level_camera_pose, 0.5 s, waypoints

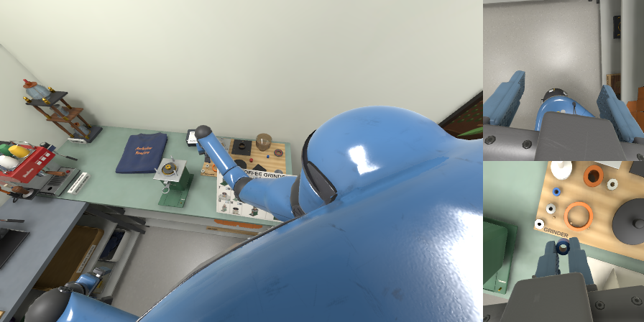R -187 735 557, -8 98 20, 94 1 34, 16. L -517 716 -38, -32 94 12, 37 1 93, 94. Base. Head -38 55. Camera 1729, 0 82 57, 100 0 0
R453684389492598520594501534016 L371679240468594512537501593094 B500500500 E500500

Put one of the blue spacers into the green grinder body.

R416667359481596521575500566009
